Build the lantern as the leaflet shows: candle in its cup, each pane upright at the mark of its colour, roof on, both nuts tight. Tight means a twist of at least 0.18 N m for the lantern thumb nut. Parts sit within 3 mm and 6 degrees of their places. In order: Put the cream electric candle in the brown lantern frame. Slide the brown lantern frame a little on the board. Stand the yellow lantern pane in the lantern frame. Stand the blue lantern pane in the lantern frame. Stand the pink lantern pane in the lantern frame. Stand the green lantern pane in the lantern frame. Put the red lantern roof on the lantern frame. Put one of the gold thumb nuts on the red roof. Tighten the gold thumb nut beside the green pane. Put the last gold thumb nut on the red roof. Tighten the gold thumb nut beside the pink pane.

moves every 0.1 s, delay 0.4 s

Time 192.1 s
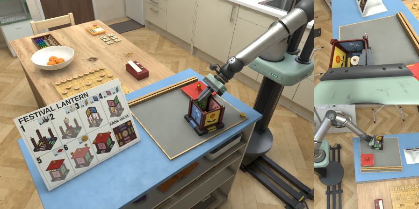C541 R544688475432566468458500591003e653595514

hold
R501483502500503498500
R503465506500507496539
R506456521500515495500
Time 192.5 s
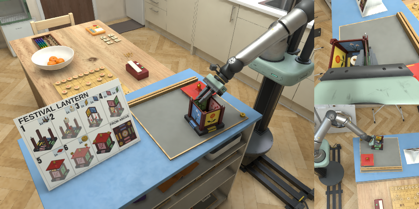C541 R544689475432566468458500591016e653595514

R511461536501522493500
R515478551501524492500
R517495562501523494500
R517505565501524496500
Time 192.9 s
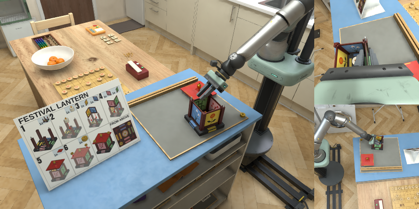C541 R544681477433568472463501593033e648585524

R516511563502526497500
R512527551502527499500
R509542536502526501500
R505544520503521503500
